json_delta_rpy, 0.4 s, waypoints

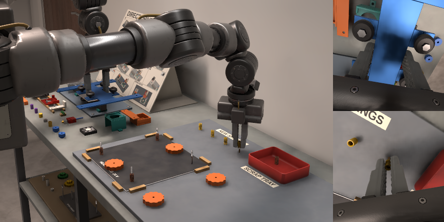R 682 -66 902, 6 7 -100, 75 -66 0, 9. L 402 277 975, 0 0 -100, -99 -13 0, 44. Camera 15 -1104 1456, 38 86 -36, 91 -41 -1

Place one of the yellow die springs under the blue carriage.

{"right": {"position": {"x": -45.2, "y": -4.3, "z": 41.1}, "rotation": {"roll": -0.1, "pitch": -0.4, "yaw": -0.1}, "grip": 0.05}, "left": {"position": {"x": 0.1, "y": -0.2, "z": 0.9}, "rotation": {"roll": 0.1, "pitch": 0.0, "yaw": 0.3}, "grip": 0.31}}
